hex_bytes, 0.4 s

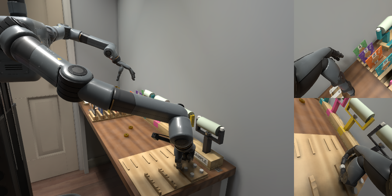R 142 465 637, -1 100 0, 47 0 88, 2, tips 17 32 107, 25 57 109, 6 44 66, -13 41 59. L -150 268 1354, 0 100 0, -95 0 -30, 96, tips 17 13 122, 29 -106 123, 6 -107 125, -18 -107 121. Base. Camera 476, 0 29 96, 100 -2 0

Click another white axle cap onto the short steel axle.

82482F6E780380183AFFF8008008008008008008008007EE800800800800800800800800800000800800800800800800800800800800800800800800800
